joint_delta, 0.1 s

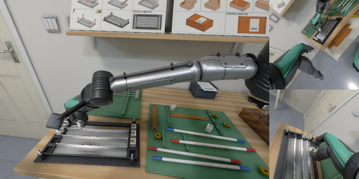R joints 130 15 -109 100 76 -38 45, 525 144 895, 16 8 -98, 58 80 15, 13, tips 15 33 124, 24 62 125, 7 61 125, -10 42 56, -22 41 51. L joints 111 125 -59 131 124 -83 -18, 304 386 1011, 0 1 -100, -86 51 1, 96, tips 15 12 123, 21 -106 124, 4 -106 125, -13 -107 122, -28 -104 102. Torso joints 138. Base. Head -6 14. Camera 217 -10 1198, 86 -10 -49, -10 -99 3

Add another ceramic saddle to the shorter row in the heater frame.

R451431540410612531275487t501507498i499497499m500496498r500500500l500500500 L499500498501499502500500 T501 B500500500
